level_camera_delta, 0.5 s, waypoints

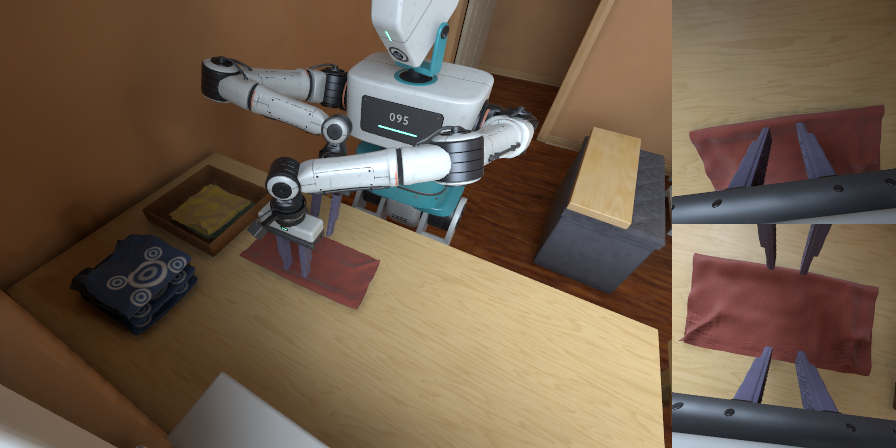R -37 648 630, -16 94 -29, -89 0 46, 37. L -92 640 495, 0 100 1, -88 0 47, 39. Base. Camera 690, 0 71 70, 100 0 0

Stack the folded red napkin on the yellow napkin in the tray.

R505501498499500500500 L496502502500499500500 B500500500
